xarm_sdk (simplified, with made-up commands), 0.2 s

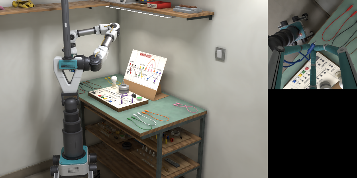R 266 -21 1052, 0 0 -100, 65 -76 0, 7, tips 0 -13 199, 6 7 198, -5 6 198. Base. Camera -2683 -240 1935, 94 -9 -34, -10 -100 0
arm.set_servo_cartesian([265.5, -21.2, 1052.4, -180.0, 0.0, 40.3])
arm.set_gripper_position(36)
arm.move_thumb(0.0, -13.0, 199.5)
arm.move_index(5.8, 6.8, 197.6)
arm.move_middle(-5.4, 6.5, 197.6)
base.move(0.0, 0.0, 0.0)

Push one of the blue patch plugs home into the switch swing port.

arm.set_servo_cartesian([265.5, -20.9, 1052.7, -179.9, 0.0, 40.3])
arm.set_gripper_position(2)
arm.move_thumb(0.0, -3.2, 196.4)
arm.move_index(-0.8, -0.3, 194.4)
arm.move_middle(-0.3, 0.0, 194.9)
base.move(0.2, 0.1, 0.0)
